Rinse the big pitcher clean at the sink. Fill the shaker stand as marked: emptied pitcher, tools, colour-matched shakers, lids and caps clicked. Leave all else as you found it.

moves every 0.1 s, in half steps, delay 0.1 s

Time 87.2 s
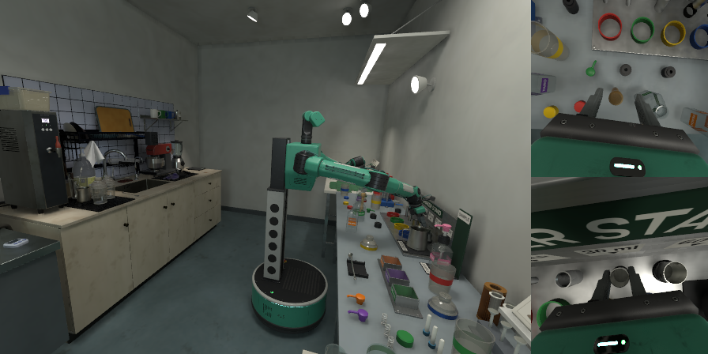C512 R740635583541591492479501402032e640560540 L684603663532594487463500407060e670583758

L497498499
hold
R498500501 L498502501
R496514501 L495524504
R497530503 L493546509
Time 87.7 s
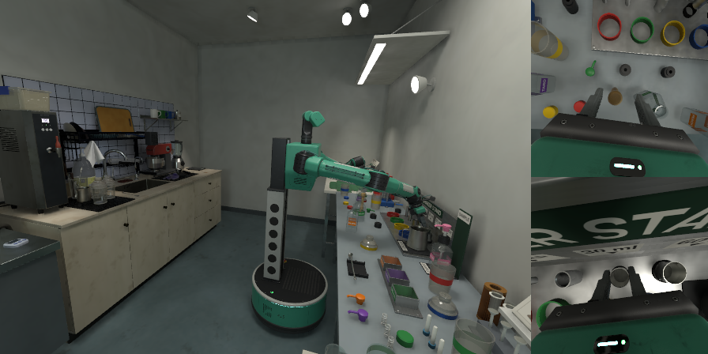C512 R740635582541591492479501402032e640560540 L684603663532594487462500407060e670583757

R497534503 L493550509
R499528503 L495540504
R498520501 L497526499
R497514499 L497518499
R497504499
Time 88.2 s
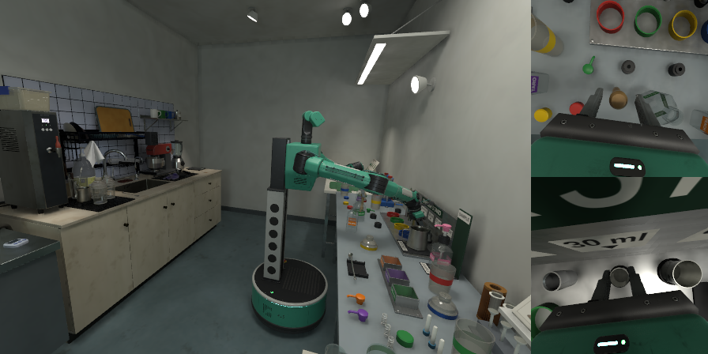C512 R740643583541591492479501402032e640564542 L684614664532594487463500407060e665587761

R497506499 L497502499
L499500498
L499500498500500500462
hold
hold
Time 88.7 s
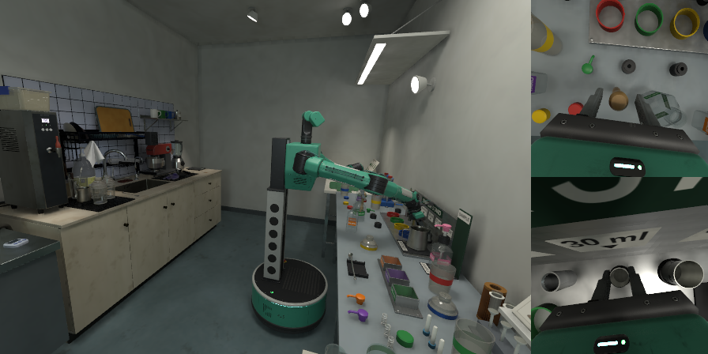C512 R740643583541591492479501402032e640564543 L684615664532594487463500407059e665588761

hold
hold
hold
hold
hold
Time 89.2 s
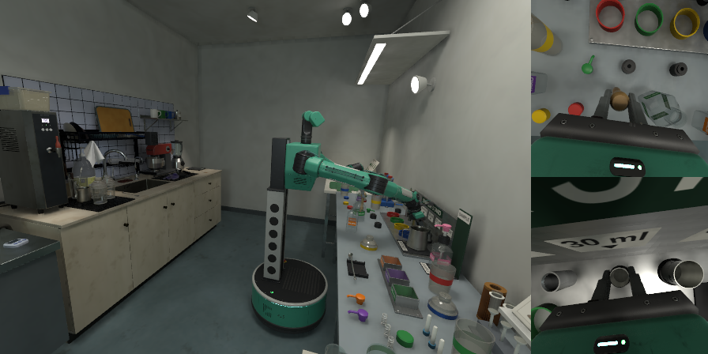C512 R740643583541591492479501402032e640564543 L684615664532594487463500407031e665588761

R497506499500498500518 L497466499
R496500499500500500500 L499432498
R492470501502504499500 L507410491e537446480
R482438502504510499500 L519412482500498500500e547414477
R457444509510530498500 L543434461e548422463
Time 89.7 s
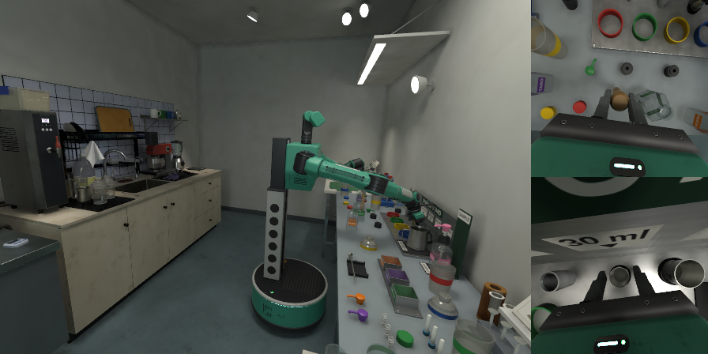C512 R740642583541591492478501402050e640563542 L684604664532594487462500407031e669582759

R431468515515552499500 L566462442500496500500e543458442
R420490503519564499500 L574486435e534488430
R419496487520568497468 L573492437499496498500e527498435
R419500470519568495500 L569494439e524496438
R419500459517570494500 L569494439499498498500
